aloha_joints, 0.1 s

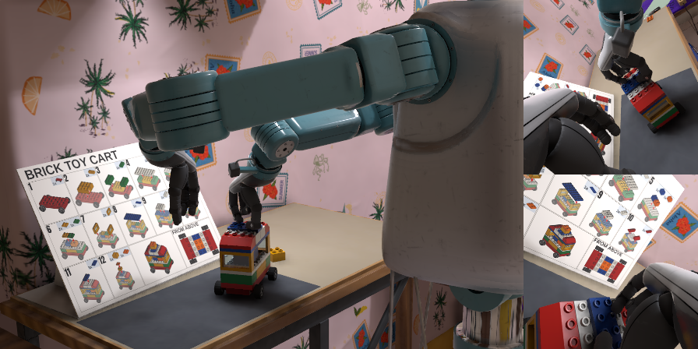R joints 67 -13 -87 67 28 -94 100, 471 105 133, -3 2 -100, 93 -35 -3, 16, tips 17 25 106, 17 67 106, 6 45 63. L joints 76 68 -82 103 101 -50 -33, 459 279 208, 0 1 -100, -50 86 0, 42, tips 15 -18 124, 24 -76 126, 6 -75 126. Torso joints 384. Base. Camera -529 1146 585, 66 -72 -23, -74 -67 -2
[1.323, 1.193, -1.436, 1.798, 1.754, -0.871, -0.581, 0.44, 0.015, -0.018, 0.124, 0.024, -0.076, 0.126, 0.006, -0.075, 0.126, 1.173, -0.230, -1.526, 1.171, 0.484, -1.645, 1.754, 0.17, 0.017, 0.025, 0.106, 0.017, 0.067, 0.106, 0.006, 0.045, 0.063, 0.384, 0.000, 0.000, 0.000]

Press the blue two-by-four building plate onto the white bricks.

[1.326, 1.196, -1.434, 1.802, 1.754, -0.873, -0.578, 0.44, 0.015, -0.018, 0.124, 0.024, -0.076, 0.126, 0.006, -0.076, 0.126, 1.175, -0.226, -1.527, 1.187, 0.481, -1.661, 1.755, 0.01, 0.019, 0.045, 0.099, 0.021, 0.050, 0.099, 0.006, 0.045, 0.063, 0.383, 0.000, 0.000, 0.000]
